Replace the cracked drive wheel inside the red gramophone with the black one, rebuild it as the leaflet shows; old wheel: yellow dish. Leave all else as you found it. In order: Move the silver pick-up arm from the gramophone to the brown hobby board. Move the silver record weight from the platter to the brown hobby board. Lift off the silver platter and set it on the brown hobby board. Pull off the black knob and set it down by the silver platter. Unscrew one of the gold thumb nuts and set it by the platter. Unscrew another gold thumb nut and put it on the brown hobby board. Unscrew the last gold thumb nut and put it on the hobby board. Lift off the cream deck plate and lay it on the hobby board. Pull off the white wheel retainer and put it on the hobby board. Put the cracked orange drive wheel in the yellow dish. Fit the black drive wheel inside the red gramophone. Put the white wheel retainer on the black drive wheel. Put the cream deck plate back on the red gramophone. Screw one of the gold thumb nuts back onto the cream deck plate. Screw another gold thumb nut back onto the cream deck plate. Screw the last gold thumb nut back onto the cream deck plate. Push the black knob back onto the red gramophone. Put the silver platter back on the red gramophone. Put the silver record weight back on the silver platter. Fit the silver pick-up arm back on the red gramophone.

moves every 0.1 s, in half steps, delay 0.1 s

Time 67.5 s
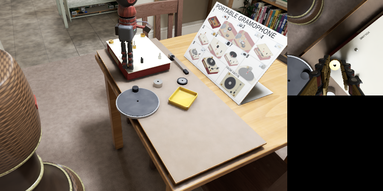C541 R483636460500600500510500599023e426484430

hold
hold
R499498496500500500500
hold
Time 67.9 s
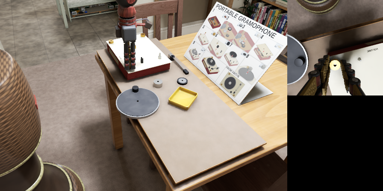C541 R483636460500600500479500598028e426484430

R499496498
hold
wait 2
R499496498500548500500
R499496498500598500500
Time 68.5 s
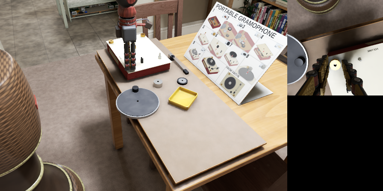C541 R483636460500600500482500598031e426484430

R499496496500618500500
R499496496500618500500
R499498496500618500500
R499498498500618500500
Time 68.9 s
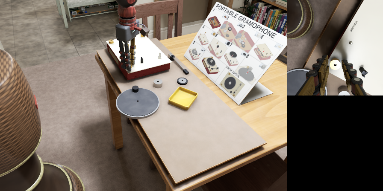C541 R483636460500600500562500578031e426484430

R498498499500618500500
R498496499500618500500
R499496496501618502500
R499496496501620502500
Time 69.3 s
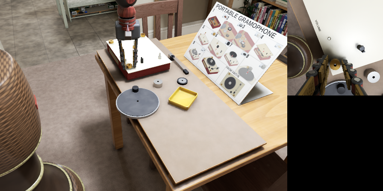C541 R483636460500600500600500503031e426484430

R499498498500620500500
R499496498498610501488
R498496499500570500500
R499496498500526500500
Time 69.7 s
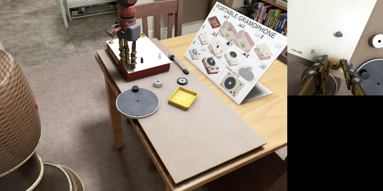C541 R483636460500600500571500429031e426484430

hold
hold
hold
hold
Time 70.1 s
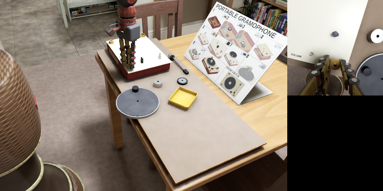C541 R483636460500600500567500426023e426484430

hold
R499496496500492500495
R499496496502452499500
R499496496502408499500
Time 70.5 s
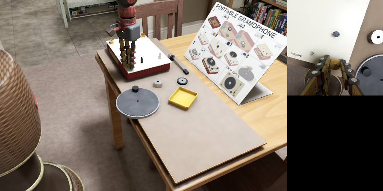C541 R483636460500600500572500430023e426484430

R499496498500386500500
R499496498500380500500
R499496498500380500500
R499496498500382500500
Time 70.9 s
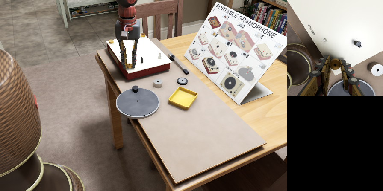C541 R483636460500600500600500506023e426484430

R499496498499382498500
R499496498502380499500
R499496498502380499500
R499496498502382499500
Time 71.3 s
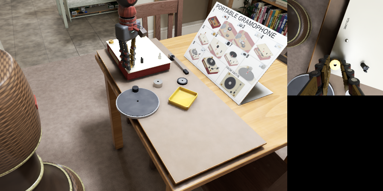C541 R483636460499600500559500581023e426484430

R497496497499382498500
R497496497500388500500
R498494499500430500500
R499492498502474499500
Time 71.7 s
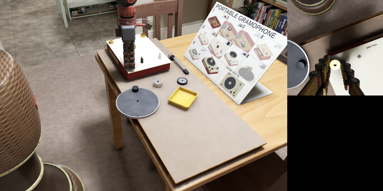C541 R483635460500600500482500598023e425484430

hold
hold
hold
hold
R499484496
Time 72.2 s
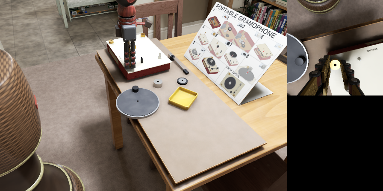C541 R483635460500600500478500597023e425484429

R499472496500502500500
R501466496500510500500
R502470491500520500500
R511478480501534502500
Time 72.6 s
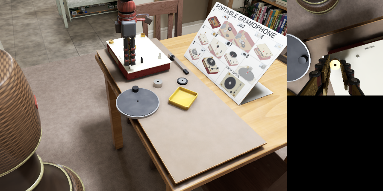C541 R483630460501600500483500598023e423481428

R520486468501548502500
R530496457500564500500
R533504447498576501500
R536510442498584501500
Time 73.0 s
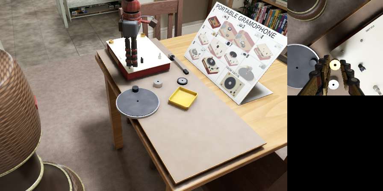C541 R489629451499600500529500596023e426481424

R538514442498586499500
R537520444499586498500
R533526445499586498500
R533528447500586500500
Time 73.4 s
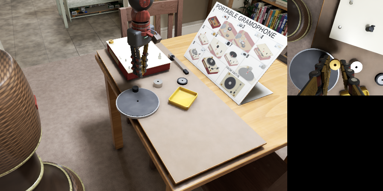C541 R496633441500600501576500565023e431484420

R532532450498586501500
R528534457498580499500
R520534466499570498500
R511530478499550498500
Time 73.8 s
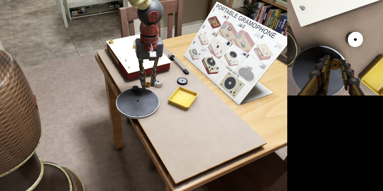C541 R503641432499600500599501511023e438490415

R504524491499530498500
R499522498499514498500
R500514500
R498506501500500500500
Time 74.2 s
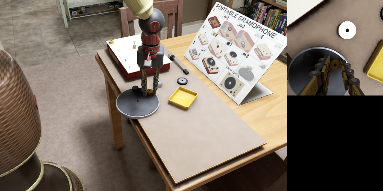C541 R504646430500600500600500490023e441495414

hold
hold
R498498499500500500514
hold
hold
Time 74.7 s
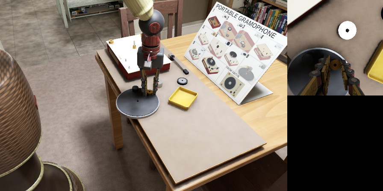C541 R504647430500600500600500490023e441495414

hold
hold
hold
hold
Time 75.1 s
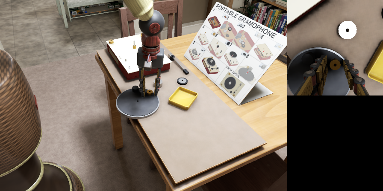C541 R504647430500600500600500490037e441495414

hold
hold
hold
R499496502
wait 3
R498480499
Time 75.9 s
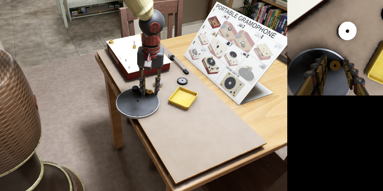C541 R504647430500600500600500490037e441495414

R498462501500502500500
R494450508500514500500
R487452520500528500500
R473458547500550500500
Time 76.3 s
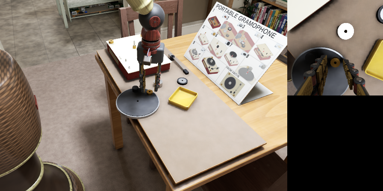C541 R504641431500600500599500486037e439491414

R462462573500568500500
R449468588501580502500
R447472593501586502500
R447478595501588502500
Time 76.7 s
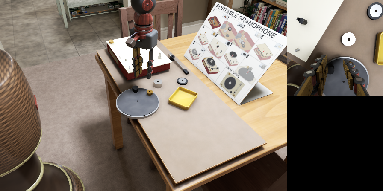C541 R495633447500600500578500437037e430484423

R445482596501586502500
R445484596501586502500
R447482595500588500500
R447484595502588499500
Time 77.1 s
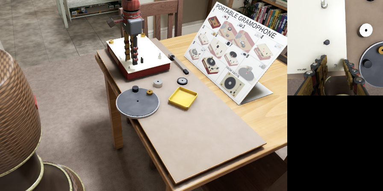C541 R485630465500600499533499406037e424482431

R447486595502588501500
R447488595502588501500
R447490595502588501500
R445490596502586501500
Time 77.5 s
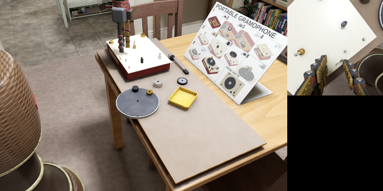C541 R474628485500600499469500405037e418482441

R447490595502586499500
R448492591502584499500
R452494582502576501500
R465494561502558501500
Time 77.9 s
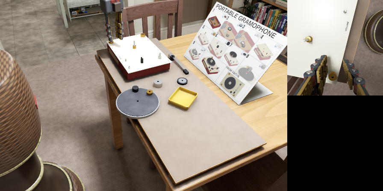C541 R461626508501600499415500447037e410484453

R478496539502538501500
R490498517502520501500
hold
R499498496500500500500
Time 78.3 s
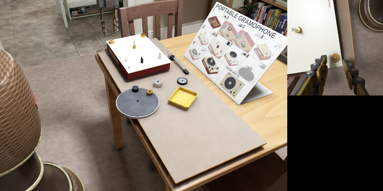C541 R458626516500600500405500469037e409485456

hold
R497496497
R497498497
R499510496
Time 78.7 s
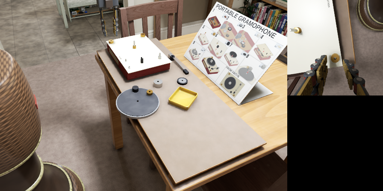C541 R457626516500600500405500470037e409486456

R498526494
R498532494
R499528498
R501522498
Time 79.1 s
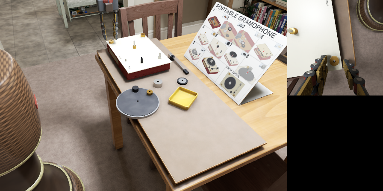C541 R457632516500600500405500469037e411489458

R499520496
R499510498
R499502498
hold
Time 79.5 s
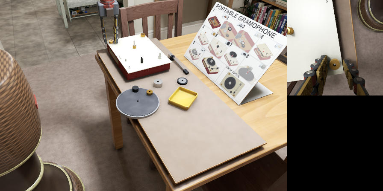C541 R457636516500600500405500469037e412491459

R499496496502500499479
hold
R498496499500500500500
hold
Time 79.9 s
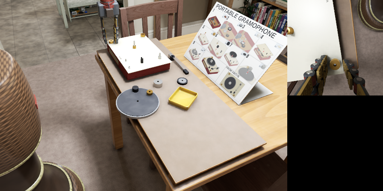C541 R458636515500600501405500469037e412491459

hold
hold
R499496496
hold
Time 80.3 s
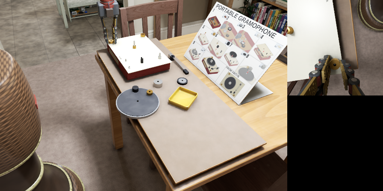C541 R457636516500600500405500469023e412491459

hold
R499496496500500500490
hold
hold
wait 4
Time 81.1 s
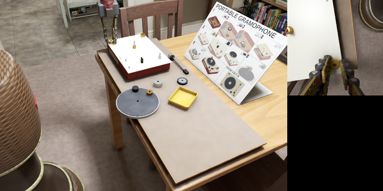C541 R457636516500600500405500469022e412491459

R499496496500454500500
R499496496500408500500
R499496496500388500500
R499496496500386500500
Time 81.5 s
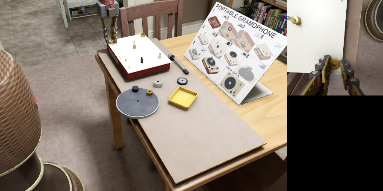C541 R457636516500600500420500441022e412491459

R501496496502386499500
R501496496502386499500
R501496496500388500500
R501496498500388500500
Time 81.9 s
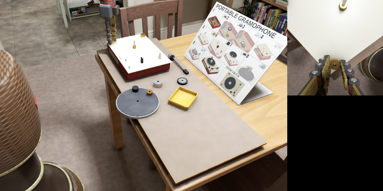C541 R457636515500600500490500400022e412491459

R501496498500386500500
R501496498502386499500
R501496498502386499500
R501496498502386499500
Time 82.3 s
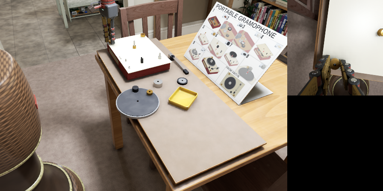C541 R458636515500600500567500426022e412491459

R501496498500386500500
R499496498502386499500
R499496498502386499500
R499496498502386499500
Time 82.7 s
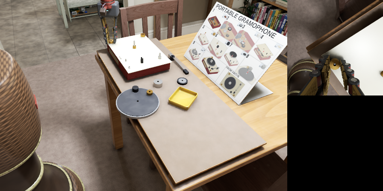C541 R458636515500600500600500501022e412491459

R499496498499386498500
R499496498499388498500
R499496498502388499500
R499496498502386499500
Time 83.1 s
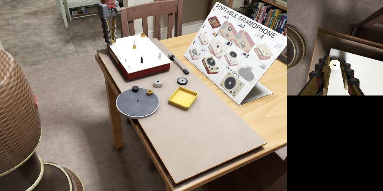C541 R458636516500600500559500581022e412491459

R499496498502386499500
R498496499501386498500
R498496499502386499500
R498496499502394499510
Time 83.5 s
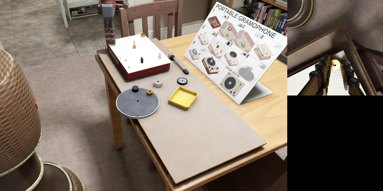C541 R458636516500600500479500598022e412491459

R499496498502434499509
R499496498500476500500
R499496498500496500500
hold
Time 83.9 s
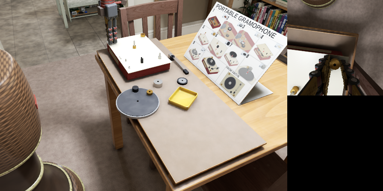C541 R458636516500600500442500582026e412491459

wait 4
R499496496
hold
hold
R499496496
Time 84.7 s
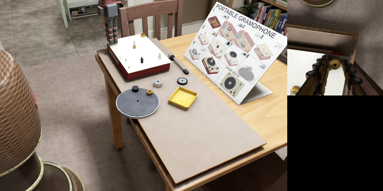C541 R458636516500600500442500582031e412491459

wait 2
R499496498500550500500
R501496498500598500500
R501496498500618500500
R499496496500620500500
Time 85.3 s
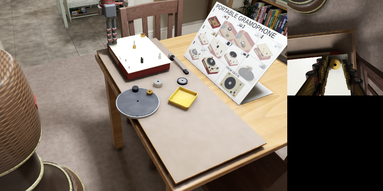C541 R458636516500600500474500596031e412491459

R499496496500620500500
R499496496500620500500
R499496496500620500500
R499496496500620500500
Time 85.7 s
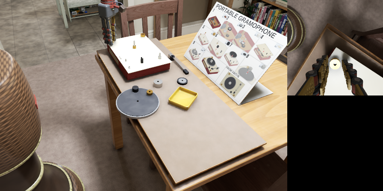C541 R458636515500600500558500582031e412491459

R499496496500620500500
R499496496500620500500
R497498497500620500500
R497496497498620501500
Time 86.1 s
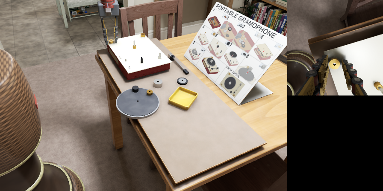C541 R458636515500600501600500496031e412491459

R498496499498620501500
R499496498500620500500
R499498496500620500500
R499496496500620500500
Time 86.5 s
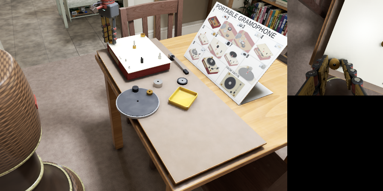C541 R458636515500600500568500427031e412491459

R498496499500620500500
R498496499500622500500
R498496499500622500500
R498496499500620500500
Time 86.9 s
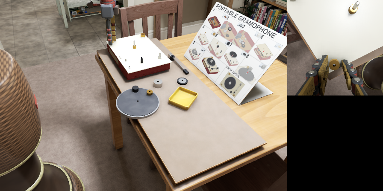C541 R458636515500600500486500401031e412491459

R498496499500620500500
R499496498500620500500
R499496498500620500500
R499496498500620500500
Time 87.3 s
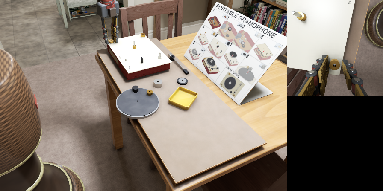C541 R458636515500600500409500458031e412491459

R499496498500620500500
R500496500499612498488
R499496498499570498500
R499496498500526500500
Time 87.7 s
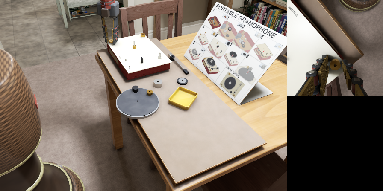C541 R458636515500600500405500531031e412491459

hold
hold
hold
hold
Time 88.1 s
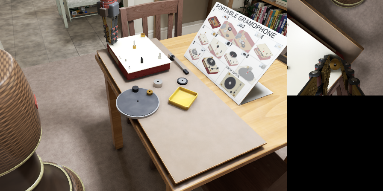C541 R458636516500600500409500542023e412491459

hold
R499496498500492500495
R499496496500452500500
R499496496502406499500
R499496496502384499500
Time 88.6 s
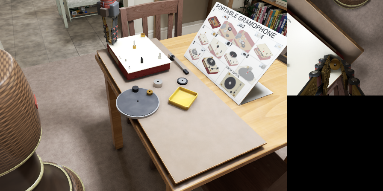C541 R458636516500600500404500529023e412491459

R499496496500380500500
R499496496500380500500
R498496494500380500500
R498496494500380500500
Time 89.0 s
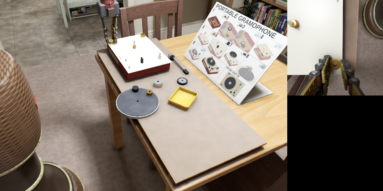C541 R458636516500600500416500446023e412491459

R498496494500378500500
R498496494500378500500
R498496494502380499500
R500496494502380499500
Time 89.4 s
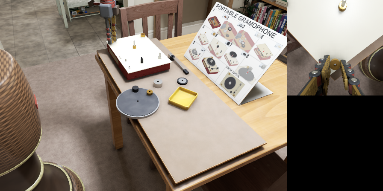C541 R458636516500600500490500401023e412491459

R500496494500380500500
R500496494498380501500
R500496494499380498500
R500496494499380498500
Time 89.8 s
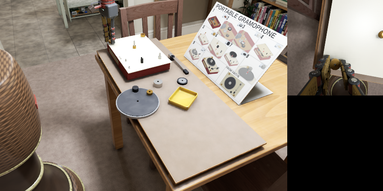C541 R458636515500600501570501429023e412491459

R501496496499380498500
R503496495498380501500
R503496495499378498500
R501496496499378498500
